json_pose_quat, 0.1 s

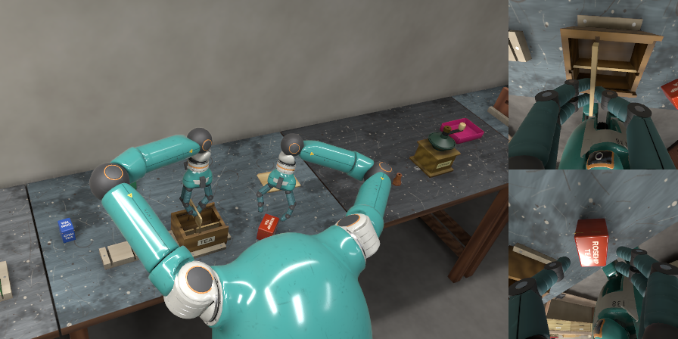R 378 -184 89, -25 28 -93, -73 -68 -1, 62, tips 0 -40 145, 12 39 147, -12 39 147. L 432 65 141, -17 6 -98, -1 -100 -6, 0, tips 0 8 145, 12 -9 147, -12 -9 146. Base. Camera -531 525 1227, 63 -43 -65, -46 -88 12
{"right": {"position": [0.378, -0.184, 0.089], "rotation": [0.080, -0.900, 0.391, 0.172], "gripper": 0.062, "thumb": [0.000, -0.040, 0.145], "index": [0.012, 0.039, 0.147], "middle": [-0.012, 0.039, 0.147]}, "left": {"position": [0.432, 0.065, 0.141], "rotation": [0.031, -0.996, 0.004, 0.088], "gripper": 0.000, "thumb": [0.000, 0.008, 0.145], "index": [0.012, -0.009, 0.147], "middle": [-0.012, -0.009, 0.146]}, "base": [0.000, 0.000, 0.000]}

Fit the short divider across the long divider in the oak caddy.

{"right": {"gripper": 0.063, "index": [0.012, 0.040, 0.147]}, "left": {"position": [0.431, 0.065, 0.131], "rotation": [0.027, -0.996, 0.008, 0.088], "thumb": [0.000, -0.017, 0.130], "index": [0.012, 0.013, 0.136], "middle": [-0.012, 0.010, 0.136]}}
